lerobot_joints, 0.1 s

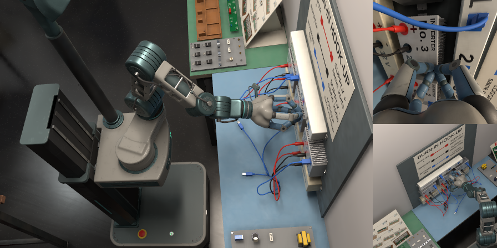R joints -70 99 11 127 -32 -26 20, 644 52 257, 96 1 -28, 21 -70 69, 8, tips 0 -15 156, 10 0 153, 0 12 154, -13 0 155. Torso joints 527. Base. Camera 469 -579 1377, -15 48 -87, 99 3 -16
{"j1.pos": -70.0, "j2.pos": 98.7, "j3.pos": 10.7, "j4.pos": 127.2, "j5.pos": -31.5, "j6.pos": -25.8, "j7.pos": 20.5, "grip.pos": 5, "thumb_x.pos": 0.0, "thumb_y.pos": -15.4, "thumb_z.pos": 156.0, "index_x.pos": 9.7, "index_y.pos": 0.0, "index_z.pos": 153.3, "middle_x.pos": 0.0, "middle_y.pos": 11.8, "middle_z.pos": 153.9, "ring_x.pos": -12.9, "ring_y.pos": 0.0, "ring_z.pos": 155.0, "t1.pos": 527.3, "forward.pos": 0.0, "left.pos": 0.0, "turn_left.pos": 0.0}

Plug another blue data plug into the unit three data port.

{"j1.pos": -69.8, "j2.pos": 97.9, "j3.pos": 11.3, "j4.pos": 126.5, "j5.pos": -31.1, "j6.pos": -25.9, "j7.pos": 20.9, "grip.pos": 7, "thumb_x.pos": 0.0, "thumb_y.pos": -13.4, "thumb_z.pos": 157.0, "index_x.pos": 12.7, "index_y.pos": 0.0, "index_z.pos": 157.3, "middle_x.pos": 0.0, "middle_y.pos": 13.8, "middle_z.pos": 156.9, "ring_x.pos": -12.9, "ring_y.pos": 0.0, "ring_z.pos": 157.0, "t1.pos": 527.2, "forward.pos": 0.0, "left.pos": 0.0, "turn_left.pos": 0.0}
